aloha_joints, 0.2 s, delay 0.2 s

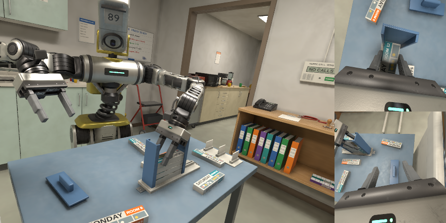R joints 120 89 -109 130 -94 55 16, 430 -279 1067, 62 33 -72, 47 -88 0, 66. L joints 86 22 -94 73 -76 58 -35, 541 -2 932, 8 -49 -87, -99 -15 0, 41. Torso joints 416. Base. Camera 989 -334 1232, -77 59 -24, 57 81 13
[1.494, 0.376, -1.639, 1.280, -1.326, 1.016, -0.605, 0.37, 2.088, 1.553, -1.907, 2.263, -1.643, 0.957, 0.276, 0.60, 0.416, 0.000, 0.000, 0.000]

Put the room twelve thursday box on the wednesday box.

[1.500, 0.375, -1.647, 1.276, -1.315, 1.014, -0.610, 0.49, 2.092, 1.550, -1.903, 2.261, -1.638, 0.962, 0.276, 0.60, 0.414, 0.000, 0.000, 0.000]
